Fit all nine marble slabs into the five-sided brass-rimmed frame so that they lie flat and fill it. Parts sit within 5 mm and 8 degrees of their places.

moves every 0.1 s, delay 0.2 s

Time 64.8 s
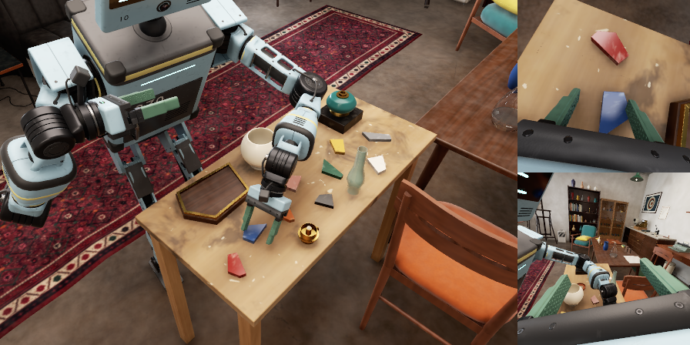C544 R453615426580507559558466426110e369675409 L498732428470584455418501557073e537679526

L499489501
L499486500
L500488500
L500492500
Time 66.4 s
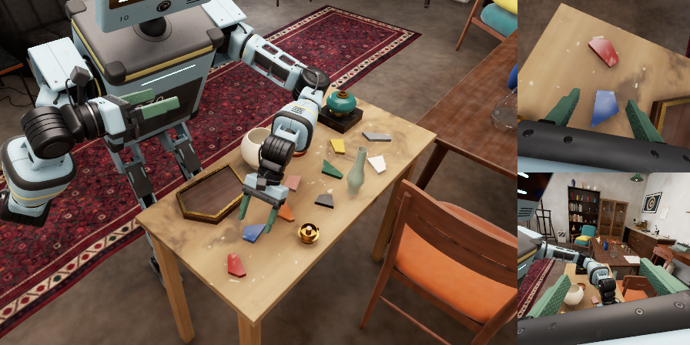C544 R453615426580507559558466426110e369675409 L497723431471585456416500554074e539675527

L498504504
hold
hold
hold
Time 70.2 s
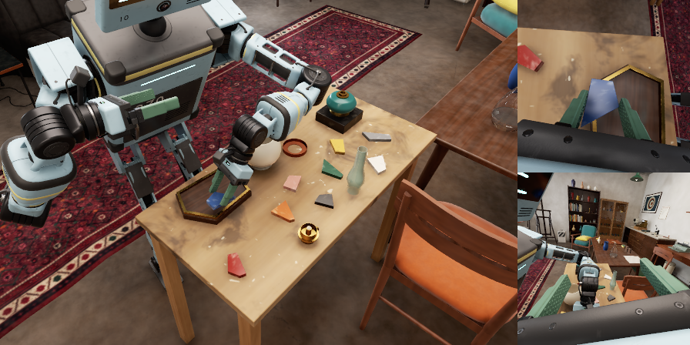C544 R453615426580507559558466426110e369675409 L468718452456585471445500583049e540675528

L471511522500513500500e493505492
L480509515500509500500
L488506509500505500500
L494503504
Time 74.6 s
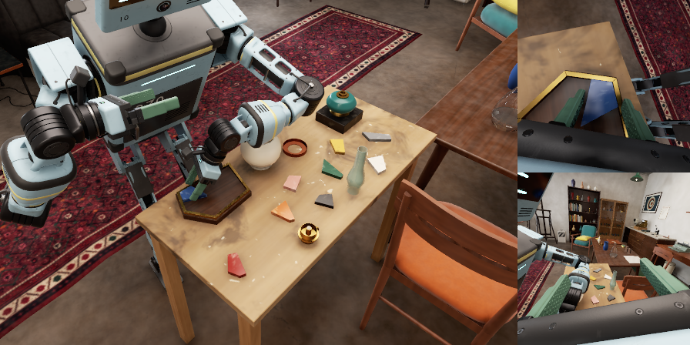C544 R453615426580507559558466426110e369675409 L449727467450585484469499595058e535681524

L512489493496498497522
L523488487493495494500
L534490481490492492500
L542492477489490491500
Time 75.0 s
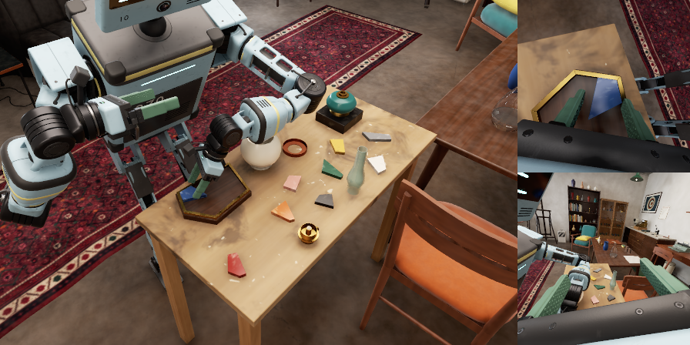C544 R453615426580507559558466426110e369675409 L452723465453586480467504594065e537679525

L547494476488489491500
L551496478490488492500
L552497481493488493500e512490518
L553498485496488494500
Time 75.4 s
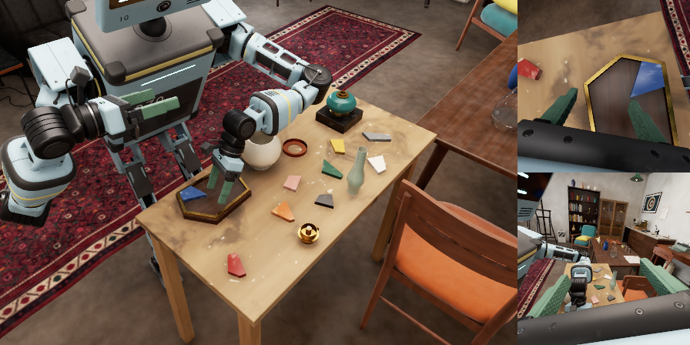C544 R453615426580507559558466426110e369675409 L469720456467586462457522587080e542675531

L553499489499487495500
L553500493502487497500
L553500496504488498500
L553501499505488498500
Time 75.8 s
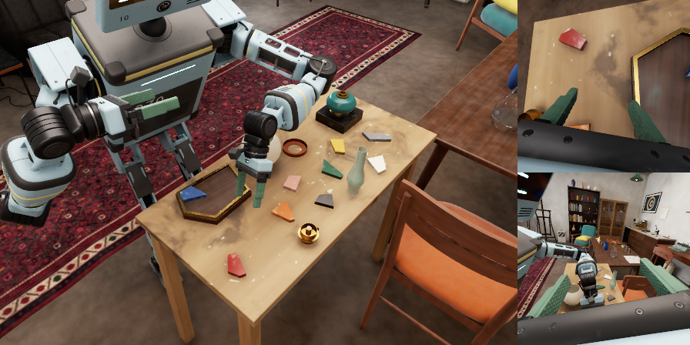C544 R453615426580507559558466426110e369675409 L495720449485586451442532575080e546671538

L553502502507488498500
L552504506510488499500
L551506509513488500500e503488502
L550509514517488500500
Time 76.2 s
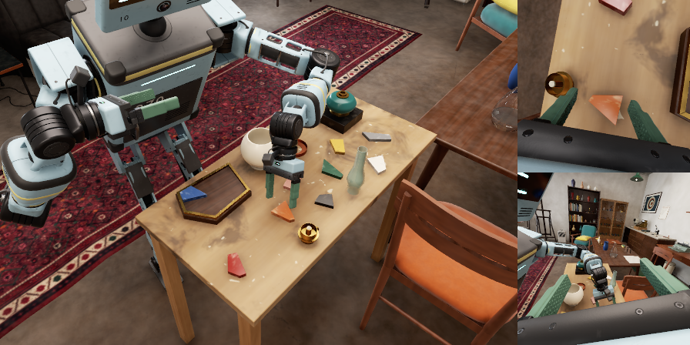C544 R453615426580507559558466426110e369675409 L515720449495590457431528567080e549668544

L548510517520489501500
L542511517520490501500
L536510515518491501500
L525507511512494500500
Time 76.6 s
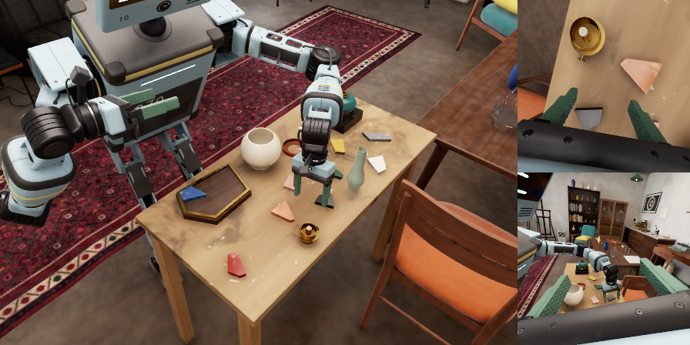C544 R453615426580507559558466426110e369675409 L540724456500599483419510558080e549664542

L516504507508497500500
L507501504
hold
hold
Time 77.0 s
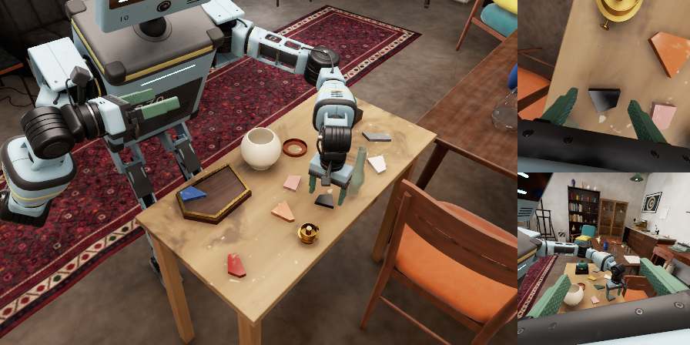C544 R453615426580507559558466426110e369675409 L550727461499600500415499552080e547663537

hold
L500508500
L500515501501499499500
L500517502
L500513500
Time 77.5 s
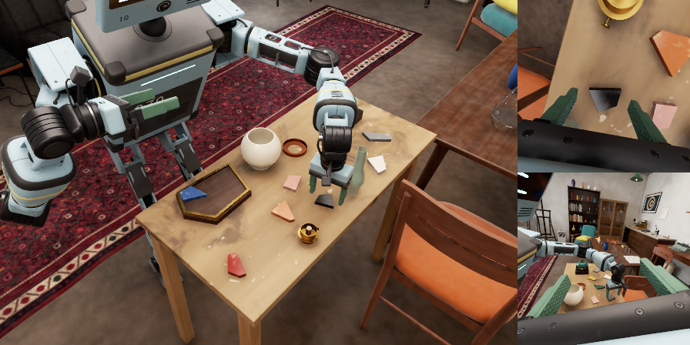C544 R453615426580507559558466426110e369675409 L550728461500600500415500552080e547664537

L499509500
L499505500
L500502500
hold
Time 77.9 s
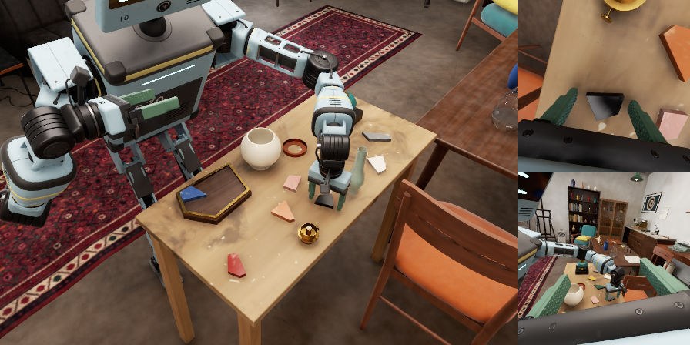C544 R453615426580507559558466426110e369675409 L550734461500600501414500551080e547666537

L501500500500500500460
L500500500500500500460
L500500500500500500460
L500500500500500500460
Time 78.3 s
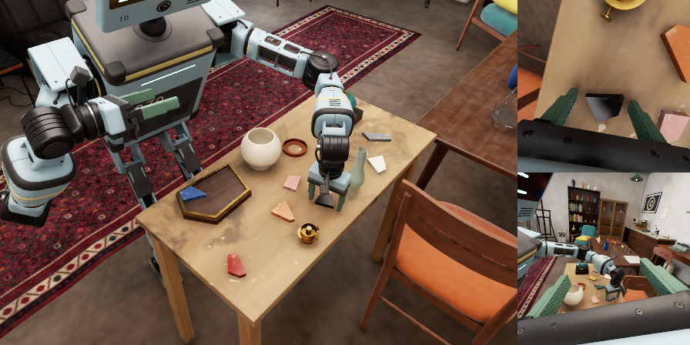C544 R453615426580507559558466426110e369675409 L550735461500600501414500551080e546667536

L500500500500500500490
L500500500500500500490
L500500500500500500490
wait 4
L500497500
L499494500
L495488500500497500500
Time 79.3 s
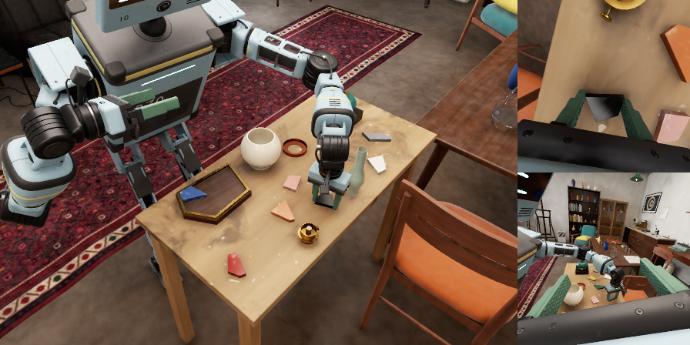C544 R453615426580507559558466426110e369675409 L550735461500600501414500551056e546667536

L488483500500492500500
L476479499500486500500
L465479498500480500500
L456479497500474500500
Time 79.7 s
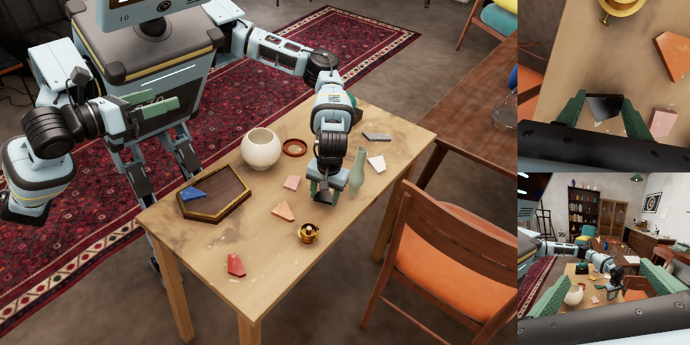C544 R453615426580507559558466426110e369675409 L547730461501600501411500546056e547665537

L451482498500471501500
L448487498500469501500
L446492497501468500500e492499483
L445497497501469500500e489501478
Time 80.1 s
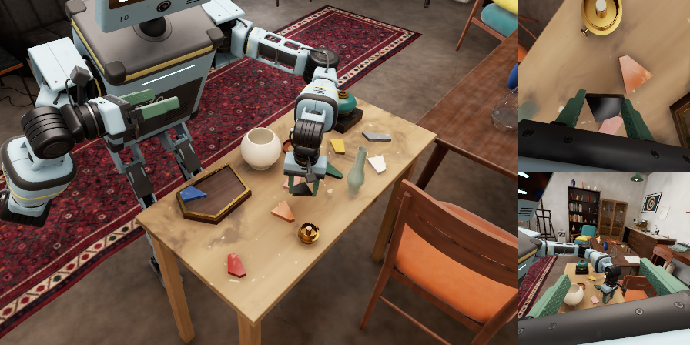C544 R453615426580507559558466426110e369675409 L529721460500600500401500512056e546663535

L445499497500469500500e486504476
L445500497500468501500
L444500497500468501500
L444502497501469500500
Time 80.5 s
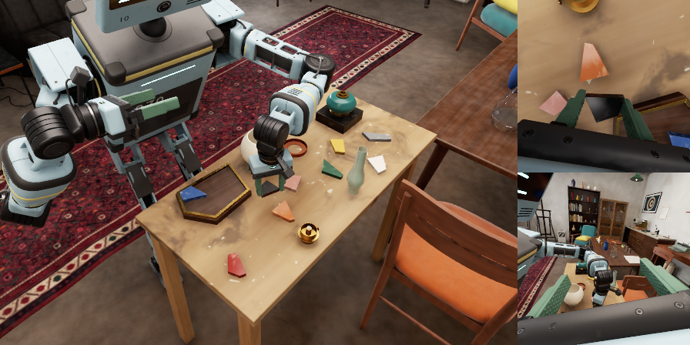C544 R453615426580507559558466426110e370675409 L508719459501600501404501471056e542663526

L445503497500469500500
L445507497500468500500
L448509497500469501500
L452510497500472501500
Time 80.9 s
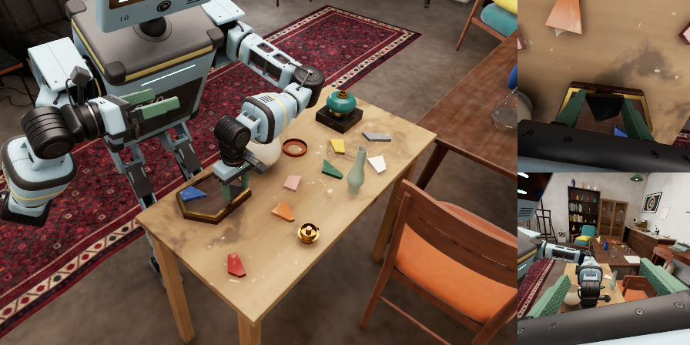C544 R453615426580507559558466426110e369675409 L480719457500600501433501426056e532667513

L459510498500476500500
L471507498500483500500
L483504499500490500500
L493502500500495500500
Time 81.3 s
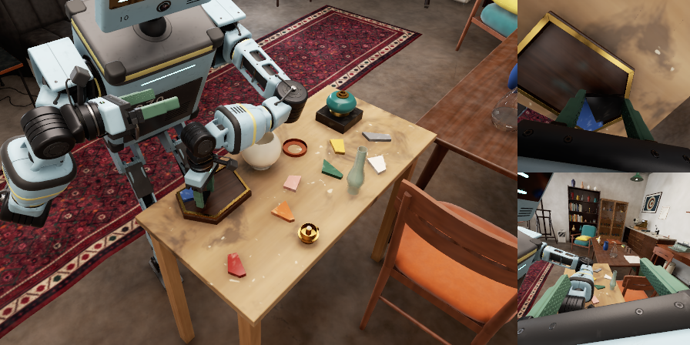C544 R453615426580507559558466426110e369675409 L462723456499600501465501407056e519673503

hold
hold
hold
L500500500
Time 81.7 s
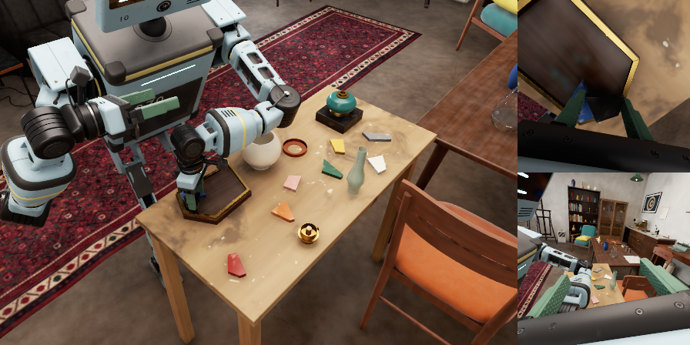C544 R453615426580507559558466426110e369675409 L455725455500600501478501402056e516674501

L500501500
L500503500501500501500
L500504500
L501505499
L501505499
L500504500
